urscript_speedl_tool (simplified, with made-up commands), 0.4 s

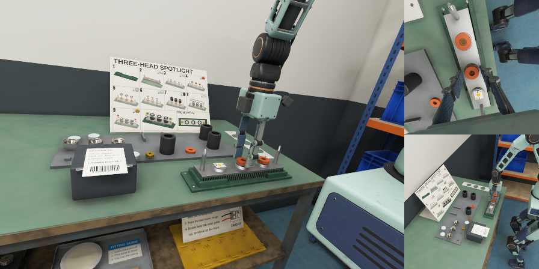R 156 223 512, 0 100 0, 42 0 -91, 46. Base. Camera 291, 5 33 94, 99 -15 0

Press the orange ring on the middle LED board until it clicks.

speedl(in_tool([-0.001, 0.000, -0.033, 0.00, 0.00, 0.00]), a=5)
rq_move(238)
set_base([0.000, 0.000, 0.000])
